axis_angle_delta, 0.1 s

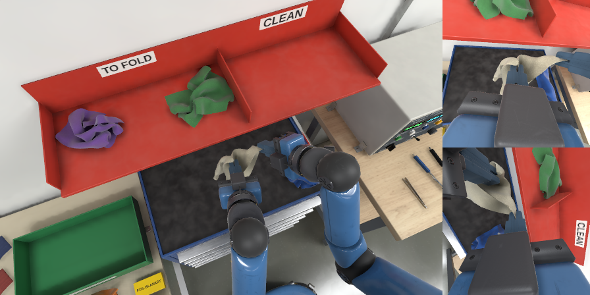R 638 -49 372, 71 25 -66, 69 -4 72, 2. L 630 39 336, 85 -23 -48, -23 -97 6, 2. Base. Camera 390 156 991, 42 -14 -90, -37 -93 -2

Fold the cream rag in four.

right position: 0.0 -0.2 1.0; rotation: -0.89 -0.42 -0.15 3.2; gripper: 0.0
left position: 0.0 0.4 -0.4; rotation: 0.81 -0.41 -0.42 3.5; gripper: 0.0
base: 0.0 0.0 0.0
